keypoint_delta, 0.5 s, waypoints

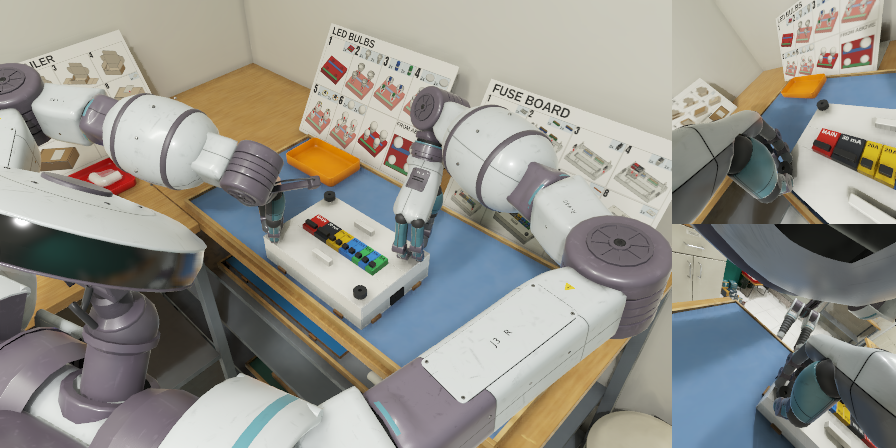R 114 731 781, 0 100 0, -54 0 -84, 15, tips 22 40 153, 34 75 154, 9 76 154. L -168 730 848, -1 100 0, 20 0 -98, 15, tips 20 -41 153, 34 -77 154, 8 -75 153. Camera 824, -4 65 76, 100 6 0

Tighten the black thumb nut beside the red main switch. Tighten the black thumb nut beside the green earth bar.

R499499499502501473500501529t501516495i499494498m499493498 L500499503480499519520499481t503484495i499507498m500506498
